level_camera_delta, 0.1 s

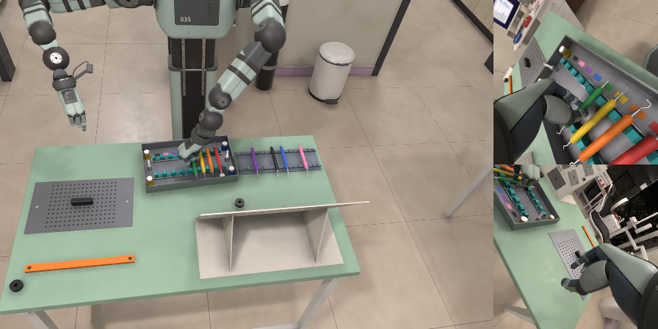R -412 907 875, 0 100 0, 46 0 -89, 13, tips 12 21 104, 12 58 106, 5 37 62, -8 33 55. L -72 1020 853, 23 97 6, 94 -24 23, 1, tips 13 -30 105, 14 -50 106, 6 -38 54, -8 -35 48. Base. Camera 1048, 8 77 64, 99 -11 0

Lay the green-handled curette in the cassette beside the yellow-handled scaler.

R500500500500500500499t500500500i500500500m500500500r500500499 L500501500500500500503t500503500i500497500m500500500r500500500 B500500500
